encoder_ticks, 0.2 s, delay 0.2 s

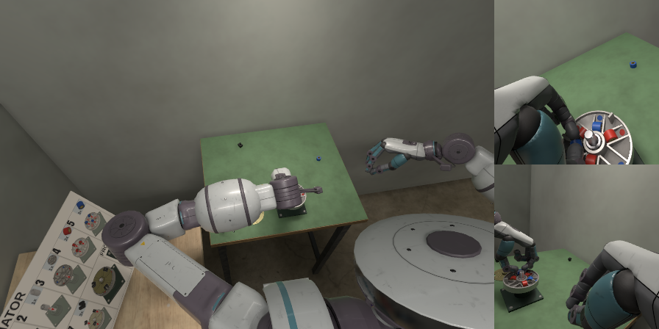R joints 51 76 -21 126 108 -46 -3, 564 -223 185, -8 50 -86, 75 60 28, 0, tips 20 51 153, 30 65 154, 5 64 154. L joints 96 50 -80 138 40 -88 91, 567 75 81, 0 -14 -99, -100 -6 1, 1, tips 24 -41 134, 28 -69 136, 9 -55 83. Torso joints 428. Base. Camera 45 285 1029, 58 -8 -81, -13 -99 0
2623,2913,1804,3481,3277,1528,2017,0,20,51,153,30,65,154,5,64,154,3146,2620,1142,3623,2501,1045,3083,1,24,-41,134,28,-69,136,9,-55,83,428,0,0,2048

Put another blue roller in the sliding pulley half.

2622,2913,1804,3480,3277,1528,2017,0,21,54,152,30,62,154,6,63,154,3141,2619,1140,3622,2493,1043,3088,0,25,-45,132,28,-66,134,9,-55,83,428,0,0,2048
